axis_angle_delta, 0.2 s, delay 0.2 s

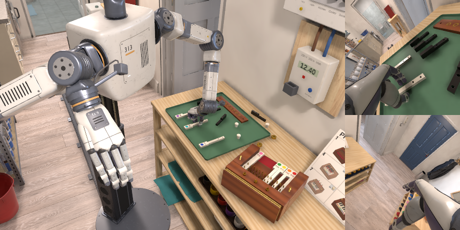R 391 -410 577, 0 0 -100, 94 -34 0, 96, tips 15 -12 123, 21 106 124, 4 106 125, -13 107 122, -28 104 102. L 173 425 21, -3 2 -100, 87 -50 -4, 26, tips 15 -26 124, 24 -67 125, 6 -67 125, -10 -40 66, -21 -39 60. Base. Camera 741 -711 1056, -43 66 -61, 84 55 0

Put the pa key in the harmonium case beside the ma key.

right position: 0.0 0.0 0.0
left position: 0.0 0.0 -0.2; rotation: -0.02 -0.98 -0.21 0.1; gripper: 1.8; thumb: 0.0 -0.4 0.0; index: 0.0 0.5 0.0; middle: 0.0 0.5 0.0; ring: 0.0 0.0 0.0; little: 0.0 -0.1 0.0
base: 0.0 0.0 0.0
